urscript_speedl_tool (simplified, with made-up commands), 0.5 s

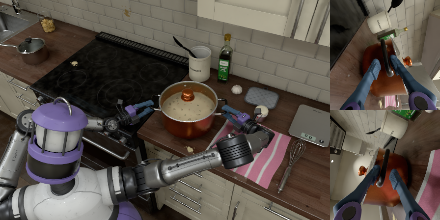R 208 945 891, -58 8 81, 12 99 -2, 24. L -137 945 947, 81 9 59, 12 -99 -2, 24. Camera 1056, -5 72 70, 100 7 0

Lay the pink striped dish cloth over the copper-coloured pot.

right: speedl(in_tool([0.000, 0.000, -0.109, 0.00, 0.00, 0.00]), a=5)
right: rq_move(138)
left: speedl(in_tool([0.001, 0.000, -0.108, 0.00, 0.00, 0.00]), a=5)
left: rq_move(134)
